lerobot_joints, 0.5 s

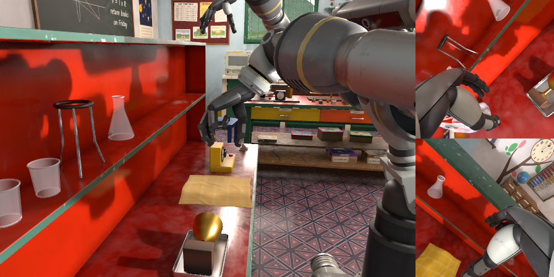R joints 127 41 -66 93 -99 105 -131, 583 -174 1343, 0 0 -100, 100 0 0, 81, tips 13 -10 103, 18 89 104, 3 90 105, -11 90 102, -24 88 86. L joints 130 72 -102 133 69 -82 60, 508 260 1113, 0 13 -99, -100 0 0, 42, tips 13 -12 105, 20 -66 106, 5 -66 105, -9 -34 56, -18 -33 50. Torso joints 230. Camera 438 846 1291, 17 -94 -28, -98 -17 0
{"right_j1.pos": 127.3, "right_j2.pos": 40.9, "right_j3.pos": -66.3, "right_j4.pos": 93.2, "right_j5.pos": -99.2, "right_j6.pos": 105.3, "right_j7.pos": -130.9, "right_grip.pos": 100, "right_thumb_x.pos": 12.5, "right_thumb_y.pos": -10.4, "right_thumb_z.pos": 103.3, "right_index_x.pos": 17.8, "right_index_y.pos": 89.0, "right_index_z.pos": 104.3, "right_middle_x.pos": 3.3, "right_middle_y.pos": 89.6, "right_middle_z.pos": 105.3, "right_ring_x.pos": -10.6, "right_ring_y.pos": 89.9, "right_ring_z.pos": 102.2, "right_little_x.pos": -23.7, "right_little_y.pos": 87.8, "right_little_z.pos": 85.8, "left_j1.pos": 129.5, "left_j2.pos": 72.2, "left_j3.pos": -101.5, "left_j4.pos": 133.4, "left_j5.pos": 69.4, "left_j6.pos": -81.8, "left_j7.pos": 59.6, "left_grip.pos": 52, "left_thumb_x.pos": 12.8, "left_thumb_y.pos": -12.0, "left_thumb_z.pos": 104.7, "left_index_x.pos": 19.7, "left_index_y.pos": -66.1, "left_index_z.pos": 105.5, "left_middle_x.pos": 5.2, "left_middle_y.pos": -66.3, "left_middle_z.pos": 105.3, "left_ring_x.pos": -8.5, "left_ring_y.pos": -33.8, "left_ring_z.pos": 55.5, "left_little_x.pos": -18.2, "left_little_y.pos": -32.8, "left_little_z.pos": 50.4, "t1.pos": 230.0}

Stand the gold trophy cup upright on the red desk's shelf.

{"right_j1.pos": 127.3, "right_j2.pos": 40.8, "right_j3.pos": -66.3, "right_j4.pos": 93.2, "right_j5.pos": -99.2, "right_j6.pos": 105.3, "right_j7.pos": -130.9, "right_grip.pos": 100, "right_thumb_x.pos": 12.5, "right_thumb_y.pos": -10.3, "right_thumb_z.pos": 103.3, "right_index_x.pos": 17.8, "right_index_y.pos": 89.0, "right_index_z.pos": 104.3, "right_middle_x.pos": 3.3, "right_middle_y.pos": 89.6, "right_middle_z.pos": 105.3, "right_ring_x.pos": -10.6, "right_ring_y.pos": 89.9, "right_ring_z.pos": 102.2, "right_little_x.pos": -23.7, "right_little_y.pos": 87.8, "right_little_z.pos": 85.8, "left_j1.pos": 116.6, "left_j2.pos": 61.0, "left_j3.pos": -110.9, "left_j4.pos": 131.0, "left_j5.pos": 49.2, "left_j6.pos": -77.3, "left_j7.pos": 73.7, "left_grip.pos": 51, "left_thumb_x.pos": 12.8, "left_thumb_y.pos": -12.7, "left_thumb_z.pos": 104.8, "left_index_x.pos": 19.7, "left_index_y.pos": -65.7, "left_index_z.pos": 105.5, "left_middle_x.pos": 5.2, "left_middle_y.pos": -65.3, "left_middle_z.pos": 105.3, "left_ring_x.pos": -8.0, "left_ring_y.pos": -33.2, "left_ring_z.pos": 56.2, "left_little_x.pos": -18.0, "left_little_y.pos": -32.8, "left_little_z.pos": 50.2, "t1.pos": 229.8}
